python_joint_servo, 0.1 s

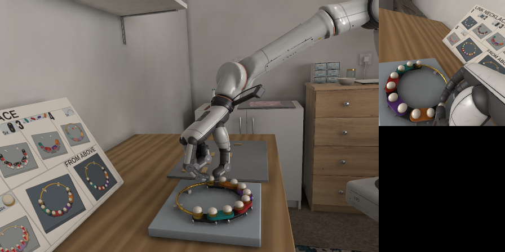R joints 14 13 105 30 47 -66, 655 -16 43, -5 20 -98, 96 26 0, 2, tips 24 49 155, 26 82 157, 9 64 89, -14 61 79, -31 59 72. Torso joints 343. Base. Camera 812 626 334, -17 -96 -22, -98 18 -6
arm.servo_j([0.249, 0.235, 1.828, 0.530, 0.826, -1.151])
arm.gripper.move(0.002)
arm.move_thumb(0.024, 0.049, 0.155)
arm.move_index(0.026, 0.082, 0.157)
arm.move_middle(0.009, 0.064, 0.089)
arm.move_ring(-0.014, 0.061, 0.079)
arm.move_little(-0.031, 0.059, 0.072)
torso.move(0.343)
base.move(0.000, 0.000, 0.000)

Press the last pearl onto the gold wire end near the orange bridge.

arm.servo_j([0.250, 0.244, 1.835, 0.547, 0.813, -1.166])
arm.gripper.move(0.000)
arm.move_thumb(0.025, 0.059, 0.150)
arm.move_index(0.027, 0.073, 0.153)
